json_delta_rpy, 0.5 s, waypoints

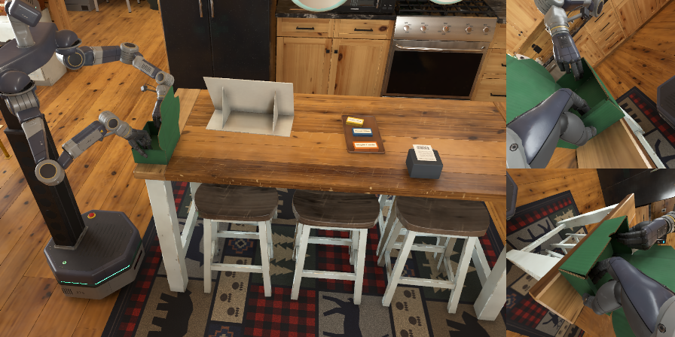R 487 -100 50, 53 -23 -81, 1 97 -26, 25, tips 15 34 123, 23 73 124, 6 74 124, -10 40 61, -21 39 55. L 486 116 42, 3 -10 -99, 3 99 -10, 3, tips 8 -32 124, 19 -51 122, 6 -50 123, -10 -44 56, -22 -42 51. Base. Camera 1146 -1553 1170, -10 78 -62, 99 11 -2

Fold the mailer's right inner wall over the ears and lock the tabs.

{"right": {"position": {"x": 0.9, "y": 2.3, "z": -8.8}, "rotation": {"roll": -3.9, "pitch": -4.7, "yaw": 2.3}, "grip": 0.25, "thumb": {"thumb_x": 0.6, "thumb_y": 2.0, "thumb_z": -0.5}, "index": {"index_x": 1.3, "index_y": 2.4, "index_z": 0.9}, "middle": {"middle_x": 0.0, "middle_y": 1.4, "middle_z": 1.0}, "ring": {"ring_x": 0.0, "ring_y": 1.0, "ring_z": -3.9}, "little": {"little_x": 0.1, "little_y": 1.2, "little_z": -2.8}}, "left": {"position": {"x": -0.9, "y": -0.3, "z": -4.5}, "rotation": {"roll": -0.9, "pitch": 0.8, "yaw": 0.0}, "grip": 0.00, "thumb": {"thumb_x": 3.3, "thumb_y": -43.8, "thumb_z": -22.3}, "index": {"index_x": 0.3, "index_y": 13.1, "index_z": -6.7}, "middle": {"middle_x": -2.6, "middle_y": 18.4, "middle_z": -12.7}, "ring": {"ring_x": 0.1, "ring_y": 0.8, "ring_z": 0.4}, "little": {"little_x": 0.4, "little_y": 0.0, "little_z": 0.0}}, "base": {"forward": 0.0, "left": 0.1, "turn_left": 0.0}}
